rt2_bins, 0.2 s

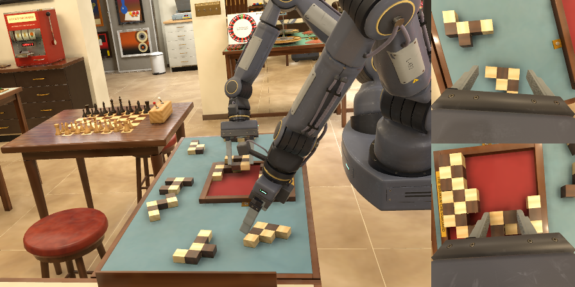R 472 -86 51, 0 46 -89, 100 -1 0, 54. L 408 263 58, 43 -16 -89, -34 -94 1, 97. Base. Camera 325 1136 550, 17 -93 -33, -99 -14 -10

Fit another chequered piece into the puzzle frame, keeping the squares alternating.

0 128 128 126 128 128 128 151 128 128 128 128 128 128 30 128 128 128
